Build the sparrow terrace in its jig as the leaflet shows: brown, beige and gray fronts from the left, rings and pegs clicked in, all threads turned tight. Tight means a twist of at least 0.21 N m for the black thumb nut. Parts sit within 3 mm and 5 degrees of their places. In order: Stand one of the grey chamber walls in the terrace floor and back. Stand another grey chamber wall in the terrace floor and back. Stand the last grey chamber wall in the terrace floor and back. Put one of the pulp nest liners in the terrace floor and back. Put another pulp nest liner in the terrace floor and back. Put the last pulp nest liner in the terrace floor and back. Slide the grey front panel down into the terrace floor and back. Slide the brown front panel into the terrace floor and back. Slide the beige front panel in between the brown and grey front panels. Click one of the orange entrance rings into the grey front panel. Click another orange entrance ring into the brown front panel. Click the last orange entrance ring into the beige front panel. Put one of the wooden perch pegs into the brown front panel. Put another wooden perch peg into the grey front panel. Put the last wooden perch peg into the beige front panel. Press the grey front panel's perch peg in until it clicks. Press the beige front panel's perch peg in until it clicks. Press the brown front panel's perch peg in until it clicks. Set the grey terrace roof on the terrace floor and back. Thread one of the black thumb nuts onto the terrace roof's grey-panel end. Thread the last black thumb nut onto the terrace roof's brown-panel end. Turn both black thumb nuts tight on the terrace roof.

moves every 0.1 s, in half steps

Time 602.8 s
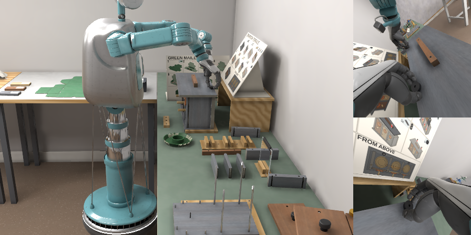C521 R548642731500600499576500435028t515525624i524568625m507568625e506569685 L546642793501600502467498594028t515475624i524432625m506432625e489587863

R499500499500418500500 L497498500497416500500
R500502500501426501500 L499500499497422500500e487458513
R501500501501426501500e477496438 L500500500497424500500e497454497
R501500499500424500500 L501500499500424500500
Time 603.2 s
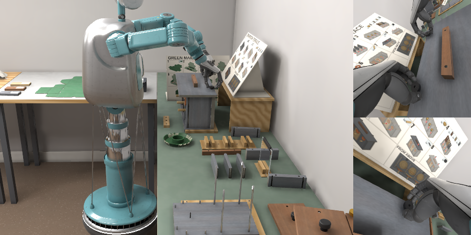C521 R548642732500600500599500486028t515525624i524568625m507568625e502567671 L545642793500600501422499562028t515475624i524432625m506432625e486577866

R500500497500424500500e475498443 L501500499500422500500
R499500499501422501500 L501500499499420499500
R500500500501418501500e473494453 L503498500499416499500
R500502500500414503500 L501500501499412499500
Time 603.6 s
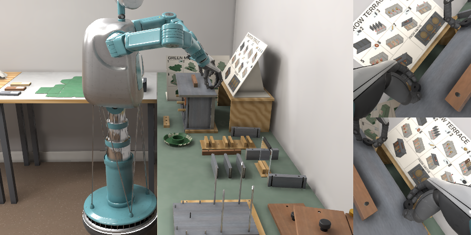C521 R548642731499600499590501543028t515525624i524568625m507568625e497567660 L545642793500600501400500508028t515475624i524432625m506432625e490576861

R500500500500420500500e487490484 L501500499499418499500
R503498500501430499500 L501500499501430499500
R503498500500436500500e499538482 L500500500500436500500
R501500501500434500500e504574479 L500500500500434500500e524498448
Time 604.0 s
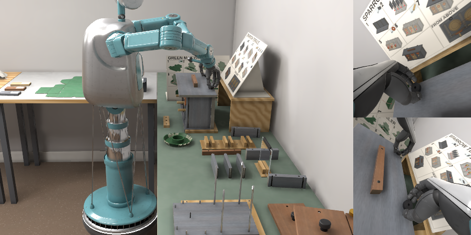C521 R549642731500600499558501581028t515525624i524568625m507568625e495569657 L545642793500600500409500458028t515475624i524432625m506432625e496577850

R500502500500426500500e507592487 L500500500500428500500
R500502500500420500500e514590509 L501500499500422500500
R499502499500412500500e524578533 L500502500500414500500e523514429
R500500500500398500500 L500500500500402500500e520502421
